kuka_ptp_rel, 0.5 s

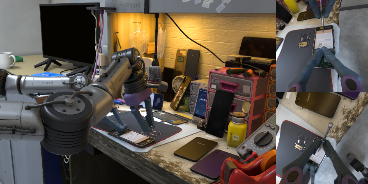R joints 79 29 -64 67 55 -98 -77, 665 -289 64, 26 -19 -95, -93 -31 -19, 7. L joints 73 -7 -68 43 -92 46 -35, 652 -173 24, 26 -75 -61, -94 -33 0, 0. Torso joints 20. Camera 111 -882 386, 63 73 -26, 76 -65 2

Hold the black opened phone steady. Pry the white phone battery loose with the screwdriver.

R: PTP_REL {A1 0.25, A2 3.04, A3 -6.67, A4 10.20, A5 -12.09, A6 1.51, A7 1.37}
R: GRIP(0.0)
